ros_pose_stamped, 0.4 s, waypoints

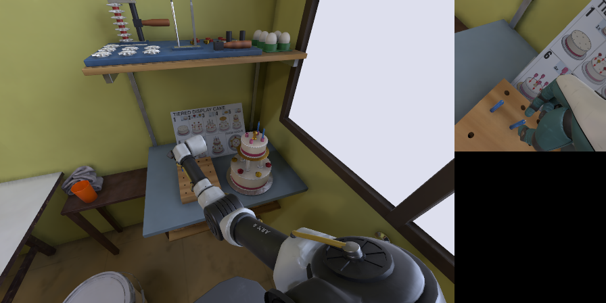R 692 -216 99, 7 -1 -100, 99 -8 7, 6, tips 15 32 124, 15 61 125, 6 43 74, -10 41 66, -21 40 60. Base. Head -32 40. Camera 66 -48 699, 65 -40 -65, -53 -85 0
pose: {position: {x: 0.6917, y: -0.2160, z: 0.0988}, orientation: {x: 0.735, y: 0.678, z: 0.021, w: 0.027}}
gripper: {position: 0.0056}
thumb: {thumb_x: 0.0149, thumb_y: 0.0317, thumb_z: 0.1242}
index: {index_x: 0.0154, index_y: 0.0614, index_z: 0.1255}
middle: {middle_x: 0.0060, middle_y: 0.0432, middle_z: 0.0742}
ring: {ring_x: -0.0096, ring_y: 0.0406, ring_z: 0.0657}
little: {little_x: -0.0210, little_y: 0.0395, little_z: 0.0597}
base: {forward: 0.0000, left: 0.0000, turn_left: 0.000}
head: {pan: -0.558, tilt: 0.700}

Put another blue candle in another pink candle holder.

pose: {position: {x: 0.6909, y: -0.2159, z: 0.0832}, orientation: {x: 0.735, y: 0.678, z: 0.021, w: 0.027}}
gripper: {position: 0.0000}
thumb: {thumb_x: 0.0150, thumb_y: 0.0379, thumb_z: 0.1242}
index: {index_x: 0.0163, index_y: 0.0537, index_z: 0.1256}
middle: {middle_x: 0.0057, middle_y: 0.0435, middle_z: 0.0735}
ring: {ring_x: -0.0096, ring_y: 0.0406, ring_z: 0.0650}
little: {little_x: -0.0208, little_y: 0.0395, little_z: 0.0598}
base: {forward: 0.0005, left: -0.0002, turn_left: 0.000}
head: {pan: -0.554, tilt: 0.702}
